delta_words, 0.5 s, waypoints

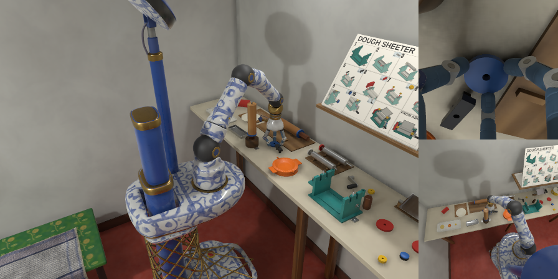R 283 928 1498, 0 100 1, 94 0 33, 43, tips 0 -32 146, 24 14 146, -26 15 146. Base. Camera 945, -4 51 86, 100 7 0

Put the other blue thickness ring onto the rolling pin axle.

R up 31 near 1 tipaway 0 close 15t500507498i490495497m509495497 B500500500
